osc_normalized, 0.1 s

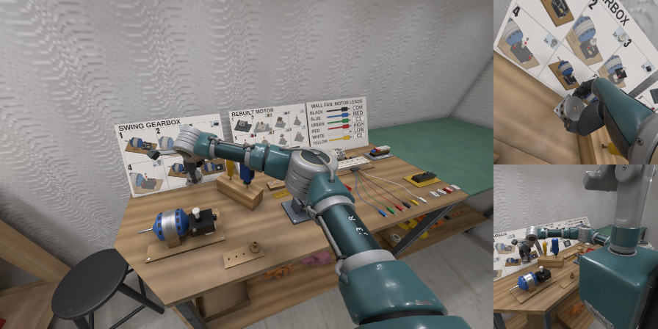R 663 113 947, 0 0 -100, 98 19 0, 49, tips 15 15 124, 23 79 125, 6 79 126, -10 42 56, -22 42 51. Base. Head -9 36. Camera 141 -15 1362, 80 -13 -59, -16 -99 0

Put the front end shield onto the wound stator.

[-0.008, -0.035, 0.143, 0.001, 0.000, 0.011, 0.29, 0.000, 0.000, 0.000, 0.000, 0.000, 0.000, 0.000, 0.000, 0.000, 0.000, 0.000, 0.000, 0.000, 0.000, 0.000, 0.000, 0.000, 0.000, 0.000, 0.000]
